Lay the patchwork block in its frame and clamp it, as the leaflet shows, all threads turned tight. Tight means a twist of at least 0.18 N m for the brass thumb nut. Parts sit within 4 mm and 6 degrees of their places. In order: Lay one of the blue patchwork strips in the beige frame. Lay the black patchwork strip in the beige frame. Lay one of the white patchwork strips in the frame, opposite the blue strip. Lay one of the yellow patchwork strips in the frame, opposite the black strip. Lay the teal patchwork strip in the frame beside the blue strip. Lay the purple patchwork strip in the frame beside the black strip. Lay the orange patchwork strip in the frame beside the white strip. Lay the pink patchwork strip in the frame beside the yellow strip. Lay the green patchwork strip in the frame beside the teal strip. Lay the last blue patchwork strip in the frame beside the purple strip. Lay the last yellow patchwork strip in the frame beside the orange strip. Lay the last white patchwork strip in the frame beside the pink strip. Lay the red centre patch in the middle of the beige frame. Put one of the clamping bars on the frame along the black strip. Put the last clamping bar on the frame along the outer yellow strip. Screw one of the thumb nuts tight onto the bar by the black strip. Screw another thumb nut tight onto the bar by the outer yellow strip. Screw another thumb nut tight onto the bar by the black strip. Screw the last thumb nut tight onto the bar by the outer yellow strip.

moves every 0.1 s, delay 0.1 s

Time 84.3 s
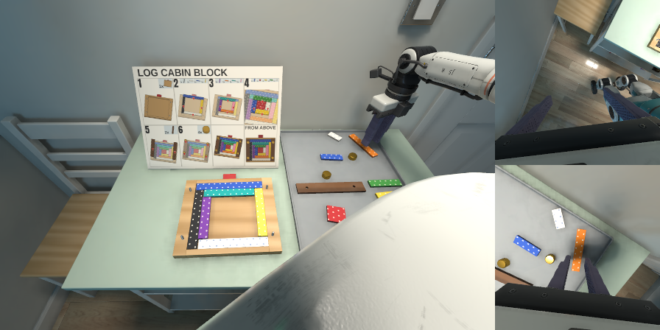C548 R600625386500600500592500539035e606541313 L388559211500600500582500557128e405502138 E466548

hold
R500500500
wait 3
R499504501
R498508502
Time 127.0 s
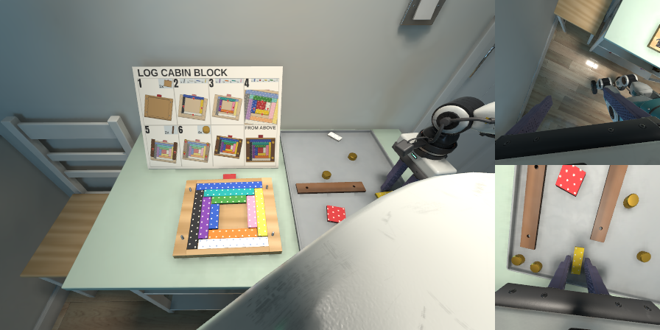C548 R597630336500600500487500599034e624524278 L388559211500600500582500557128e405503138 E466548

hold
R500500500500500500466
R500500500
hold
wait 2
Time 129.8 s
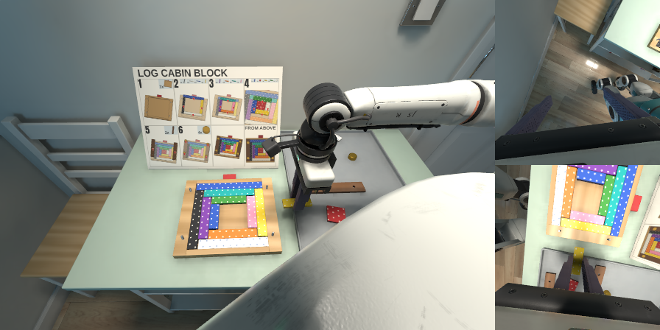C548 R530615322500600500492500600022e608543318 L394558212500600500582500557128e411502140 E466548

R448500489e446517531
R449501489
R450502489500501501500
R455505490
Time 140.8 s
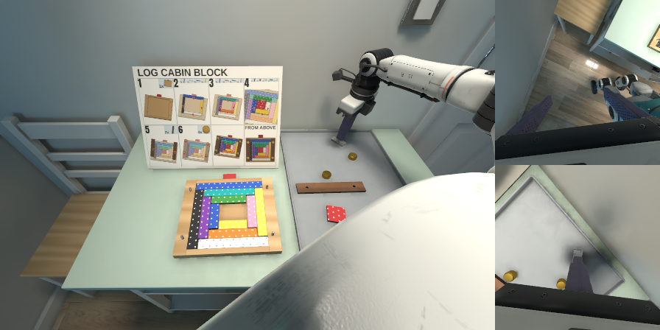C548 R578627395500600507576495565000e599546319 L388559211500600500582500557128e405503138 E466548

R500506500
R500506500
R500504500
R500502499
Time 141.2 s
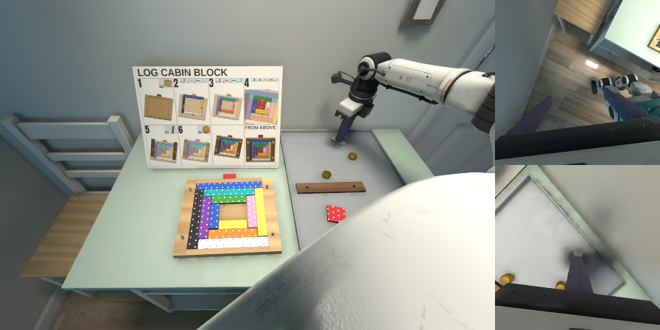C548 R578629395500600508576495565000e598547319 L388559211500600500582500557128e405503138 E466548

R499502496
R497502492
R496502489
R497502489
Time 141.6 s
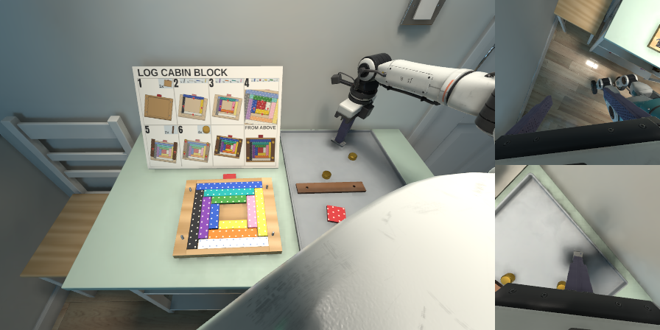C548 R576632393500600508577494564000e598549318 L385561212500600500582500557128e402505139 E466548

hold
hold
R500499499
R500496499499500500535
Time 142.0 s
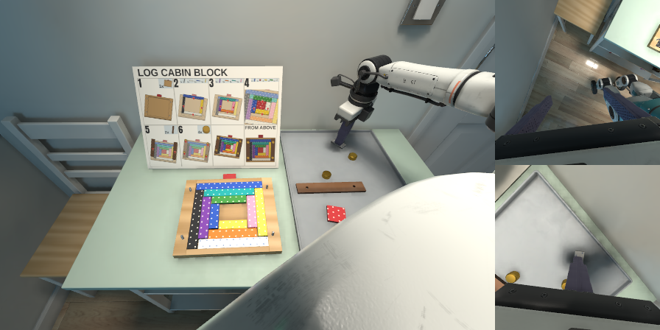C548 R575632391500600508577495564000e600548316 L385561212500600500582500557128e402505140 E466548

R501494500
R501494500498500500500
R502495499495500500500
R503497499493500500500
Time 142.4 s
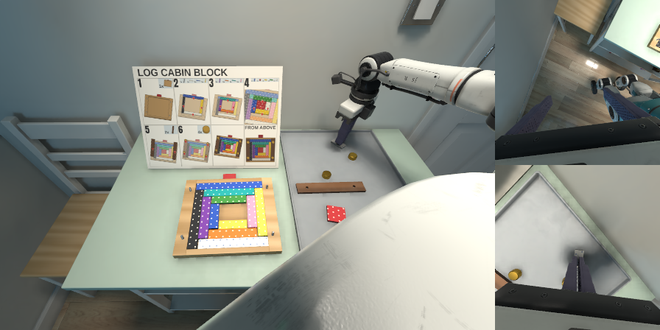C548 R575630390500600506577496564014e600548317 L385561212500600500582500557128e402505139 E466548

R503499499
R502500500
hold
R501500500
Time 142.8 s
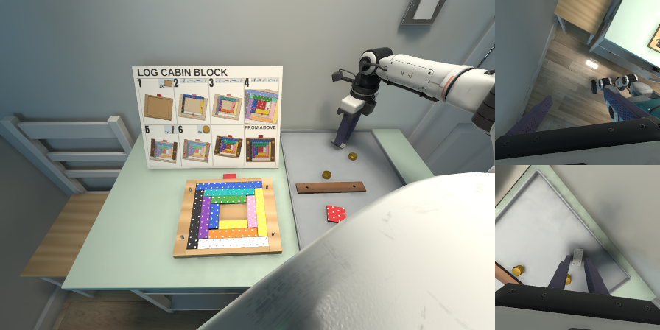C548 R578626390500600500576500565035e599546319 L388559211500600500582500557128e405502138 E466548

hold
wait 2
R500503499500501500500
R500507499
R500509499
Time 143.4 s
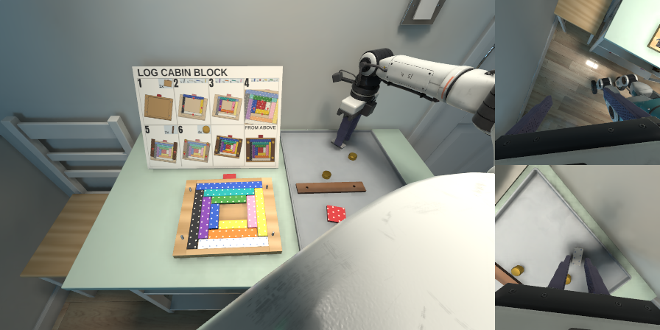C548 R578627390500600500577500564035e599546319 L388559211500600500582500557128e405503138 E466548

R499508500
R500505500
hold
R500500500500501500500
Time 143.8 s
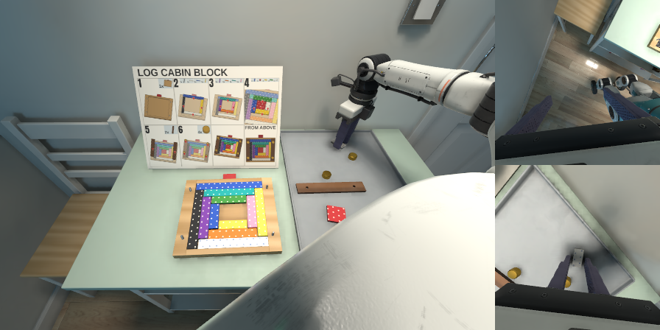C548 R578630390500600500577500564035e598547319 L388559211500600500582500557128e405502138 E466548

R500499500500501500465
hold
R500500500
hold
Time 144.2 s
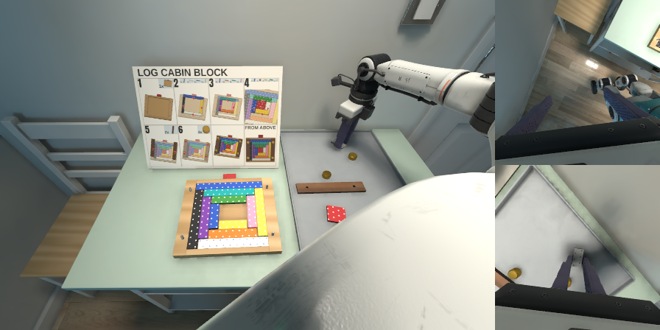C548 R578630390500600500577500564022e598547319 L388559211500600500582500557128e405503138 E466548

hold
hold
R500493500
R499485499
R496477497500501500500
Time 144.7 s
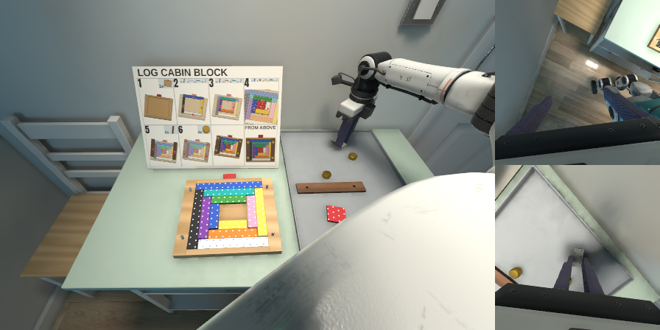C548 R578628390500600500577500564022e598547319 L388559211500600500582500557128e405503138 E466548

R491474493500503500500
R483476486499505500500
R475482479499507500500
R467489473500508500500
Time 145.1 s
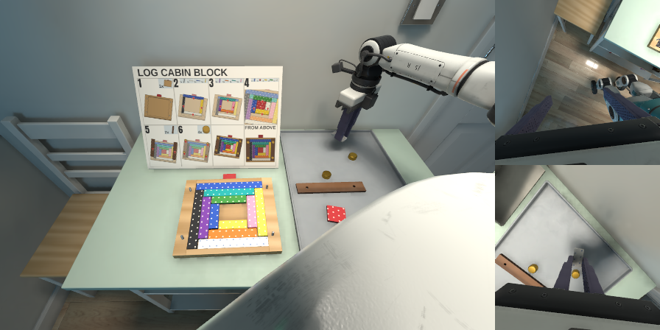C548 R572618385501600500581499559022e601544317 L388559211500600500582500557128e405503138 E466548

R462495469500508501500
R460499467499508501500
R459500467499508501500
R459501468499509501500
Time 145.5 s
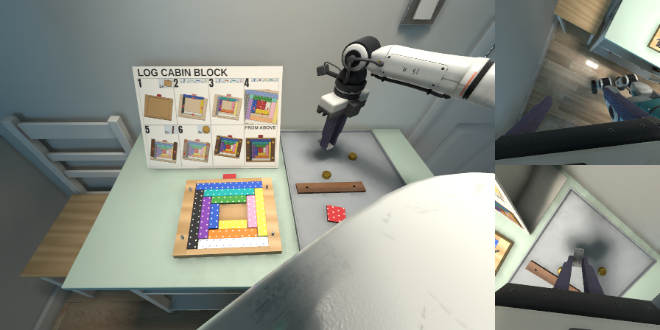C548 R555618372501600501588499548022e603544314 L385561212500600500582500557128e402505140 E466548

R460501468499509501500
R460500468499508500500e492502508
R460500467499508500500e489503510
R460500467499509500500e486505512
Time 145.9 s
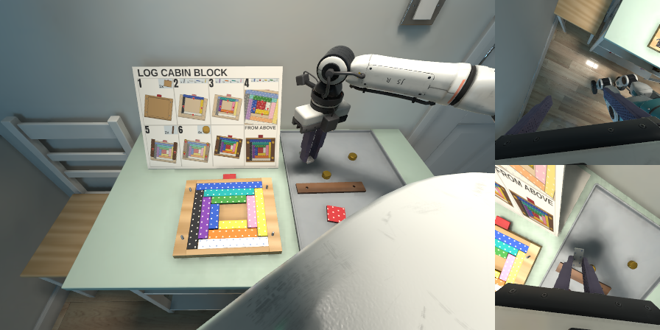C548 R538616358500600500593499537022e602543316 L388559211500600500582500557128e405502138 E466548

R460501468500509500500
R460500468500509501500
R460500467499509501500
R460500468499508500500
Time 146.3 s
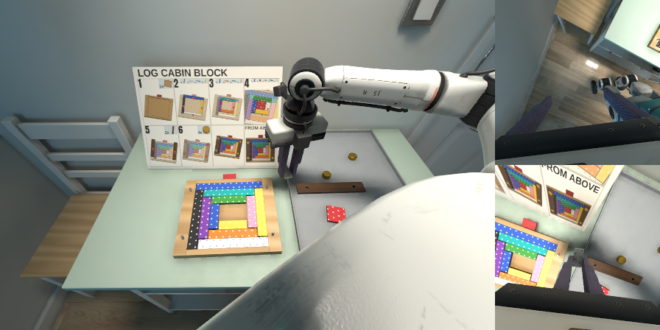C548 R525615343500600500597500523022e598547325 L394558212500600500582500557128e411502140 E466548

R460500468500508500500
R460501467500509500500
R461502468500509501500
R466505472499507501500e465510511
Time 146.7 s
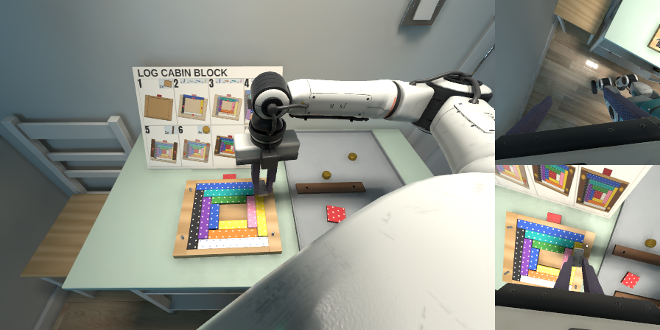C548 R510615330501600500599499512022e587551331 L394558212500600500582500557128e411502140 E466548

R472508477499506500500e469509508
R481510485e479508504
R491512492
R496508498500501501500
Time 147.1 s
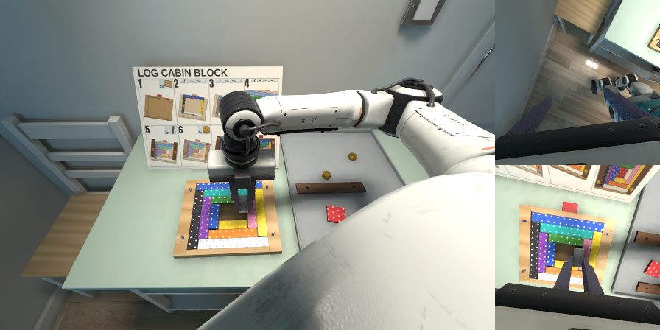C548 R500619321501600500600499505022e574556334 L394558212500600500582500557128e411502140 E466548

R499504499
hold
hold
hold
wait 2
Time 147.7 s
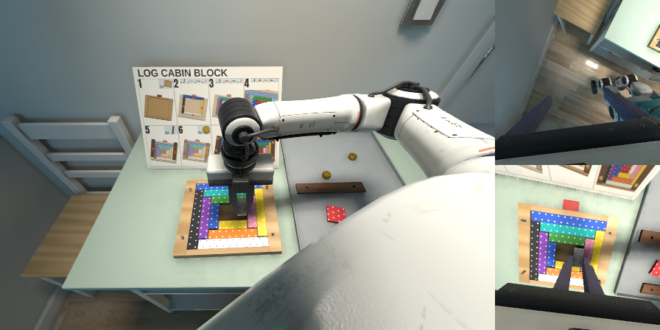C548 R499621321500600500600500504022e573557334 L394558212500600500582500557128e411502140 E466548

R500503501500499500500
R500507501
R500510501
R500510500
R500508500
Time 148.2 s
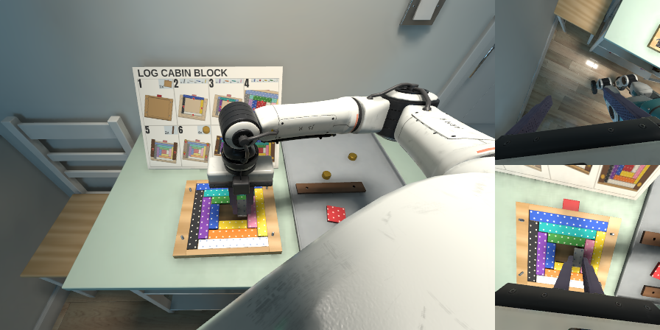C548 R499623321500600500600500505022e573558334 L394558212500600500582500557128e411502140 E466548

R500506500
R500504500
R501503500
R502501500
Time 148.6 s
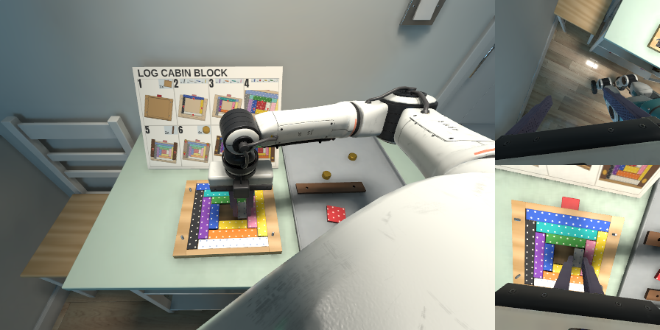C548 R499626321500600500600500505022e573559333 L394558212500600500582500557128e411502140 E466548

R502500500
hold
hold
R500500500500500500510
R500500500500500500509
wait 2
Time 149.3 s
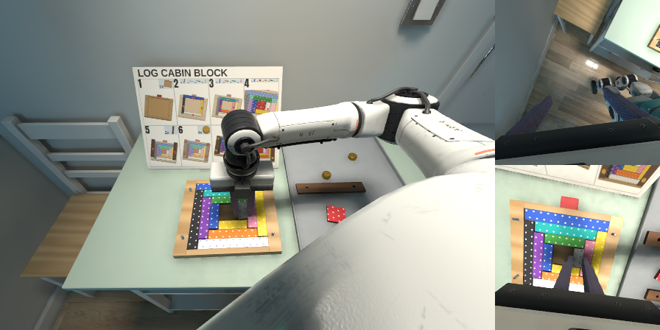C548 R500627321500600500600500505022e574559333 L394558212500600500582500557128e411502140 E466548

hold
hold
hold
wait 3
R500493500
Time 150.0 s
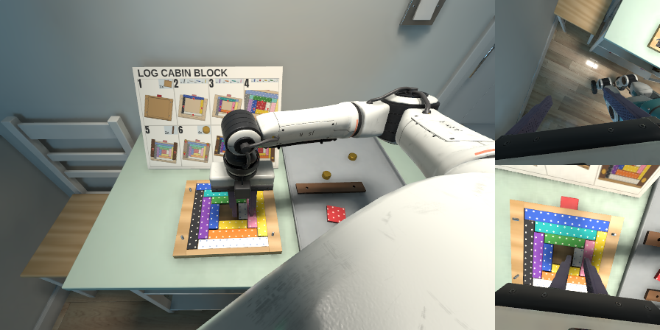C548 R500627321500600500600500505031e574559333 L394558212500600500582500557128e411502140 E466548

R502485500500499500503
R508479500500494500500
R515478500500488500505
R523483500500485500500
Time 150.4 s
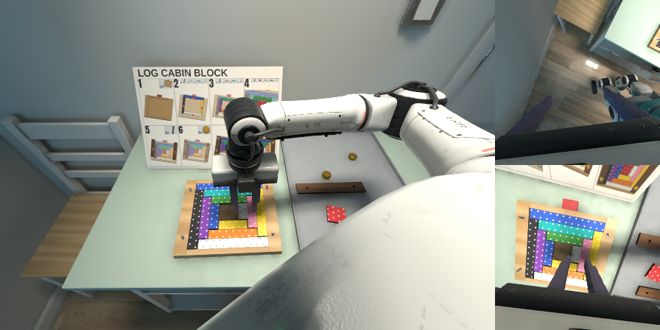C548 R502620321500600500599500512036e575557334 L394558212500600500582500557128e411502140 E466548

R527489500500483500504
R530494500500482499500
R530498500500482499500
R530500500500482500500
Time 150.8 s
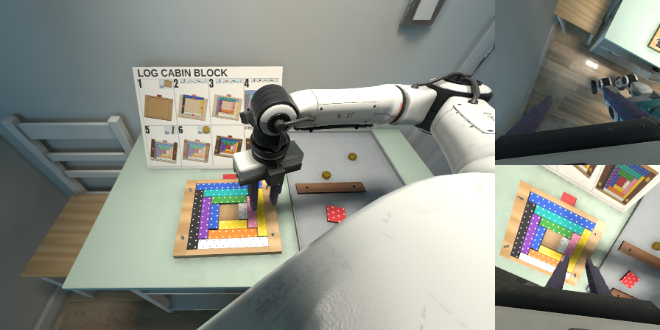C548 R514615321500600500593500537040e587552331 L394558212500600500582500557128e411502140 E466548

R531500500500482500506
R531500501500482499500
R530500501500482499503
R530500500500482500500
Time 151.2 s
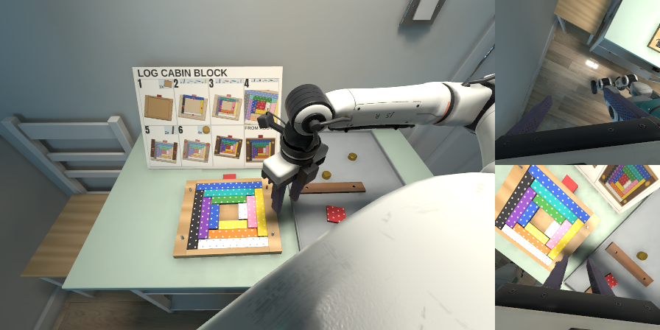C548 R525615322500600500580500560049e598546323 L391558213500600500582500557128e408501141 E466548

R531500500500482500503
R531500501500483500500
R531500500499482499503
R531500500499482499500
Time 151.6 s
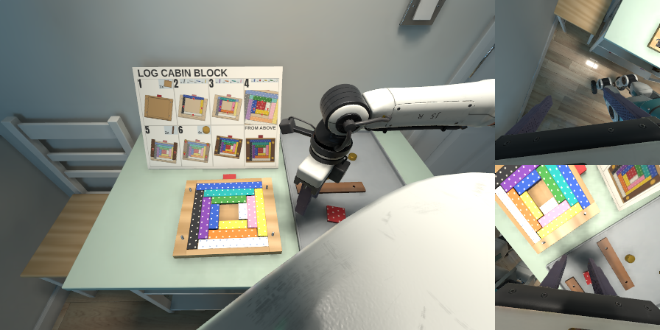C548 R541615322500600500561500580055e614540313 L394558212500600500582500557128e411502140 E466548

R530501500500482500503
R530504500500482500500
R529507500500482500500e514487473
R526512501500482500500
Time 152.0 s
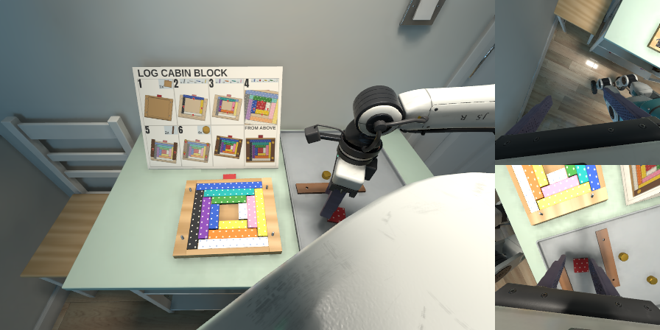C548 R552616322500600500537500593058e620531300 L391558213500600500582500557128e408501141 E466548

R522517501500483500500
R513518500500490499500
R505515500
R501510500
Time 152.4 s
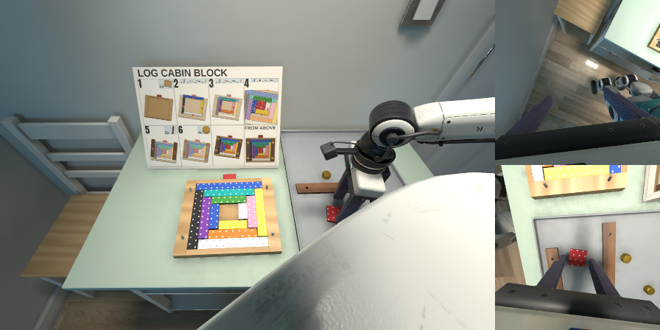C548 R559623322500600500519500598058e623528293 L391558213500600500582500557128e408501141 E466548

R500505500500500500500
hold
hold
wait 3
R500504500
